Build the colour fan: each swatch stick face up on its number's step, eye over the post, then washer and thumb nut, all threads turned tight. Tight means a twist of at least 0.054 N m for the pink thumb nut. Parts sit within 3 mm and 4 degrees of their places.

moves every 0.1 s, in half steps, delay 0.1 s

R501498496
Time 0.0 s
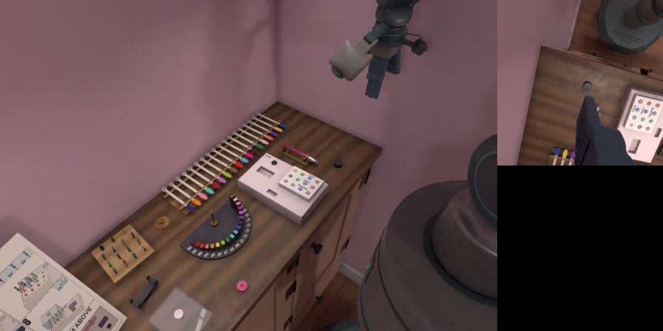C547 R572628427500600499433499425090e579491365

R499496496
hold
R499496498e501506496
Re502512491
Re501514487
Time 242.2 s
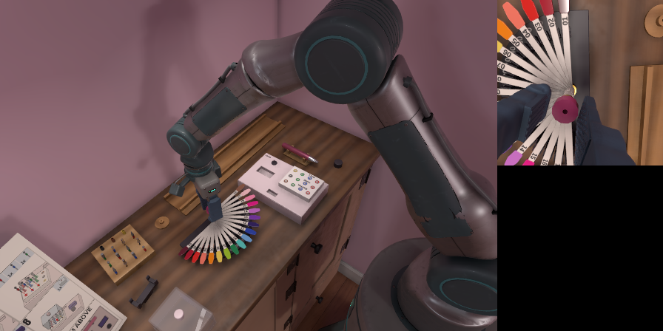C547 R465676379501600500441500581031e529549344

R495498489501394502500
R496496486501394502500
R498498486500392500500
R502498485500392500500
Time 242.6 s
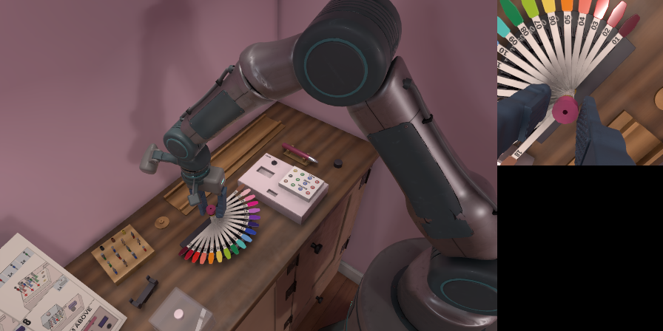C547 R463676376500600500401500517031e528549343

R505498486500394500500
R507496488500394500500
R510496489500394500500
R512496491500394500500
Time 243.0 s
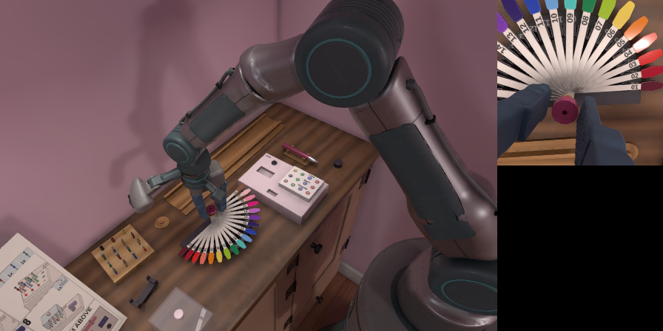C547 R464677373500600500418500443031e528549342

R514498490500394500500
R515498494500392500500
R515498496500392500500
R516498500500394500500
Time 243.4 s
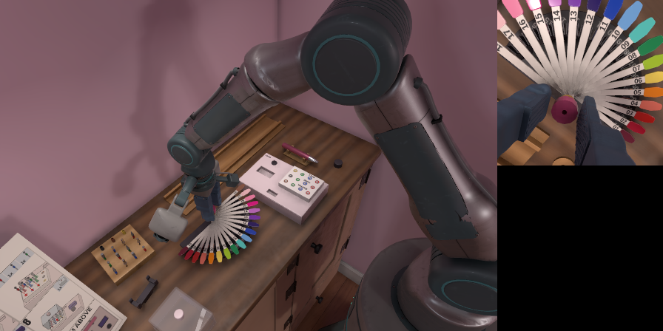C547 R466676372499600500482500402031e530547341

R515498502502394499500
R516496504502394499500
R514496507501392498500
R513498509501392498500
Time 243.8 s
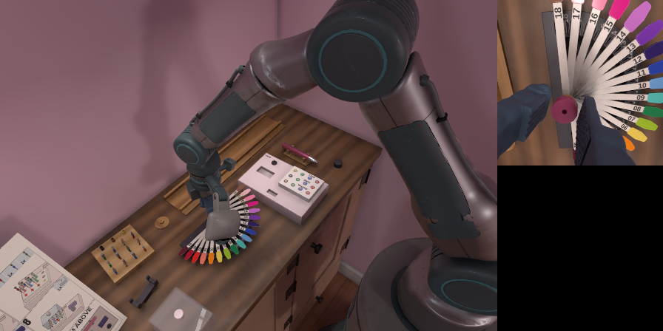C547 R469676372499600500555500417031e531546341

R511498512501394498500
R509498512500394500500
R505496513500394500500
R504498514502394499500
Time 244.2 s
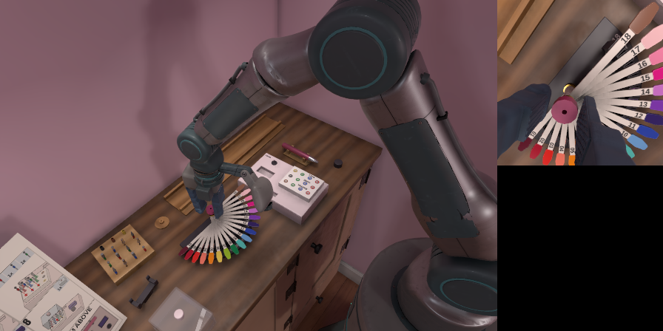C547 R471676375500600499598500480031e532546342

R502498514502394499500
R499498513502400499500
R496496509502412499500
R497498505502432499500
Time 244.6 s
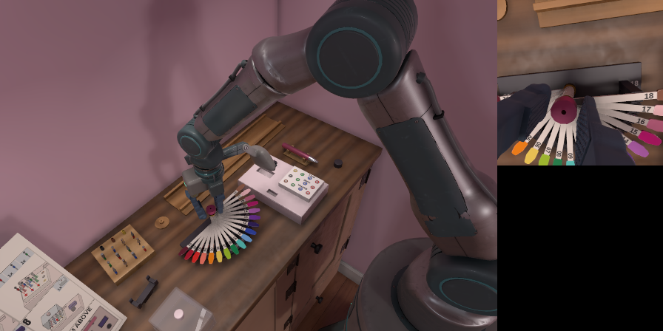C547 R470676378500600500586500551031e532547343

R496498499500456500500
R497498497501476502500
hold
R502498499500500500469
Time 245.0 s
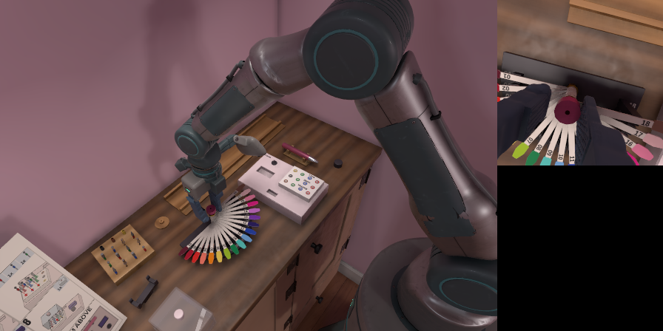C547 R469677378500600500567500574031e531548343

hold
hold
hold
hold
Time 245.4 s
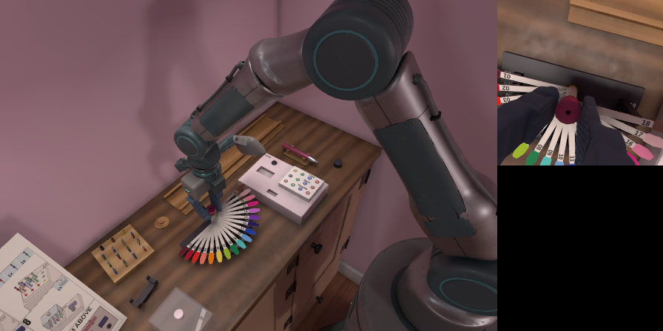C547 R469677378501600500568500573023e531548343

hold
R502498499501510502500
R504498499501522502500
R505498497499544502500
R505498495498564501500
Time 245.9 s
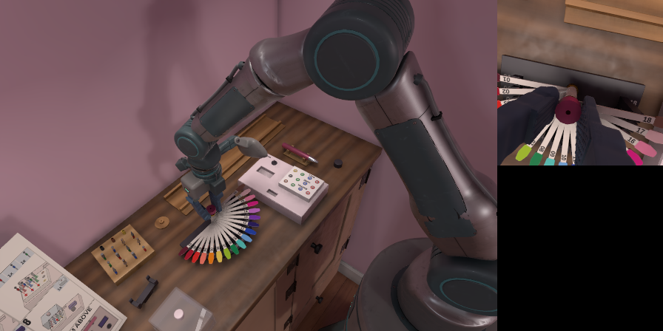C547 R469677377500600501573499568023e531548343

R506498492498586501500
R506498490498600501500
R503498489498606501500
R501498489499606502500
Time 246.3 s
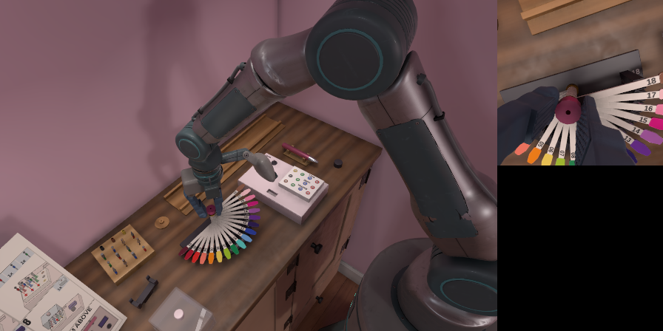C547 R470677376501600501599499517023e531547342

R499498490499606502500
R497498490497606503500
R496498493497608503500
R494498493499608502500
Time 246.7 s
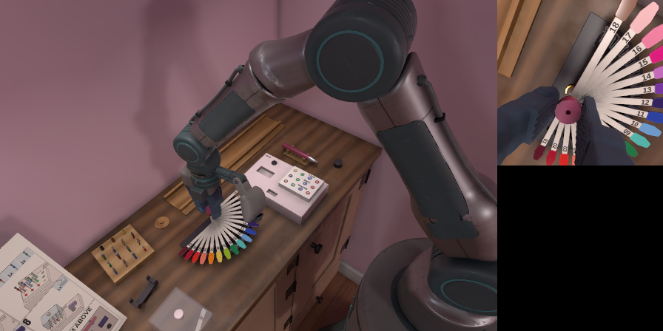C547 R469677374501600500582499443023e531547341

R495498495499606502500
R493498498499606502500
R493498498499608502500
R492498500501608502500
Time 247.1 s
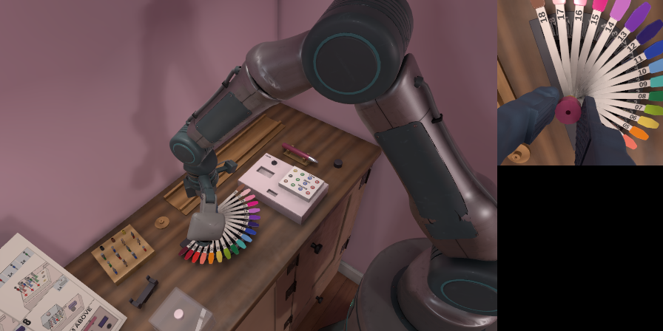C547 R467677373501600500519499402023e530547341

R492498502501606502500
R495498503501606502500
R495498505501606502500
R496498507501606502500
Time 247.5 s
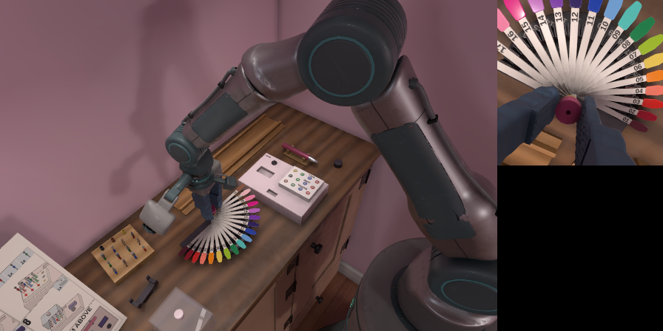C547 R465677373501600500445500417023e529548341

R498498509501608502500
R500498508501608502500
R503498510501606502500
R504498509501606502500
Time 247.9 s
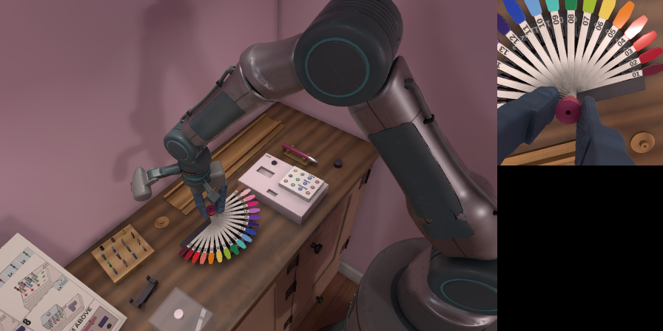C547 R464677375500600500402500480023e528549342

R504498509500608500500
R506498509500608500500
R508498508500606500500
R510498506500606500500
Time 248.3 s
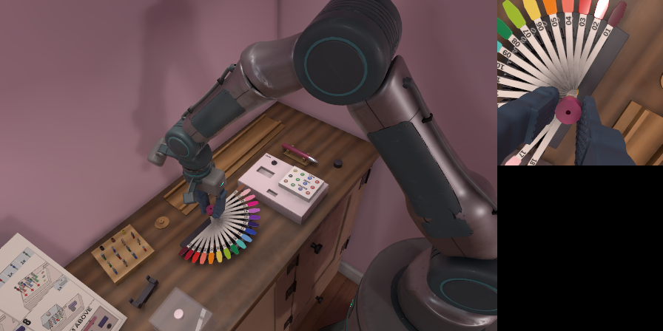C547 R465677377500600499416501554023e528549343

R512498505500606500500
R511498503502604499500
R511498501500594500500
R510498499500578500500
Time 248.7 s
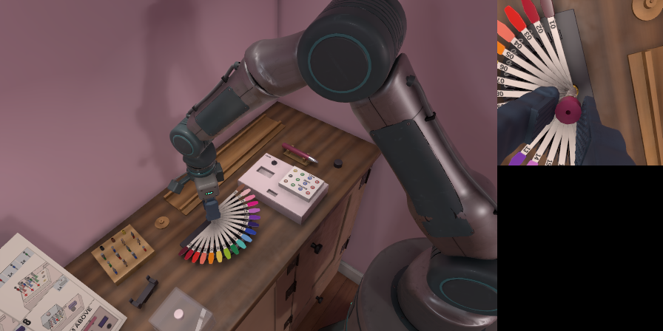C547 R466677378500600500477500597023e529549344

R508498500500556500500
R506498498499534498500
R504498499500516500500
hold
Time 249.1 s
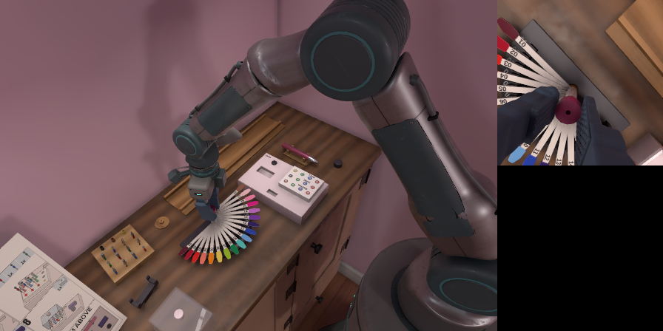C547 R468677378500600500520500598023e530548344

R502498499500500500500
hold
R502496499500500500510
R502498499500500500508
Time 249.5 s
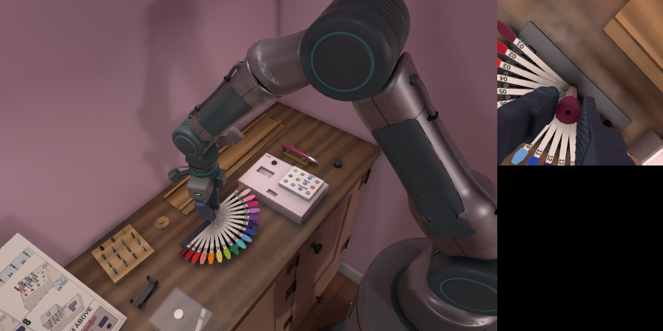C547 R468677378500600500522500598023e530548344

hold
hold
R502496499500498500500
R501496502500490500500
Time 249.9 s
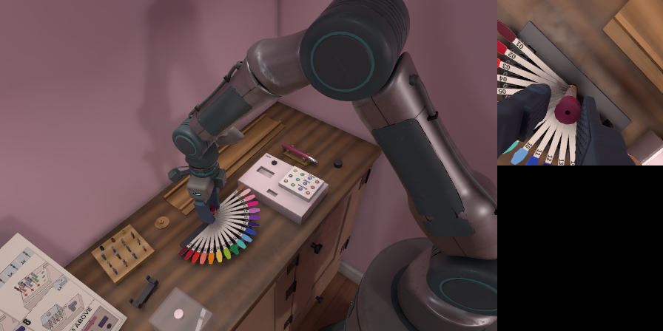C547 R468677378500600500522500598031e530548344

R500496506500478500500
R499498504500456500500
R496498501500434500500
R491498496500414500500
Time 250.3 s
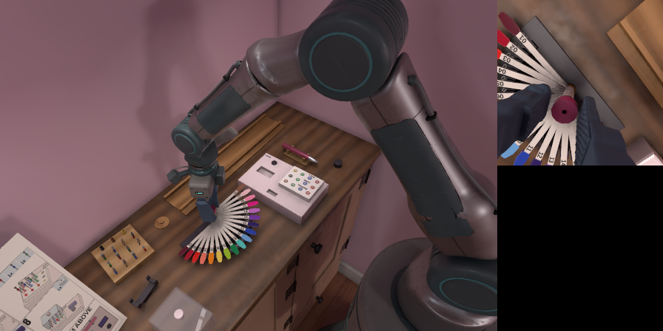C547 R467677379500600500505500600031e530549344

R488498495500402500500
R490498494502396501500
R492498492501394502500
R495496489500392500500
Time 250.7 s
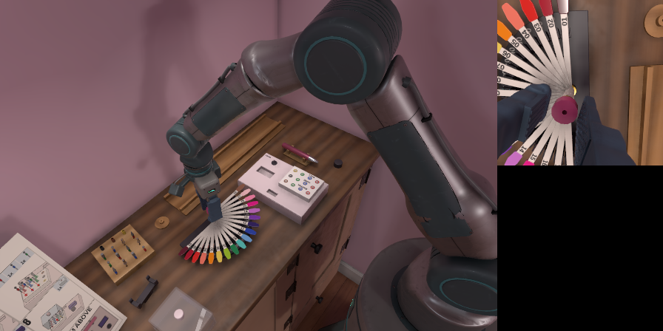C547 R465677379501600500442500581031e528550344

R496498486500392500500
R498498486501392502500
R500498485501394502500
R503496487500394500500
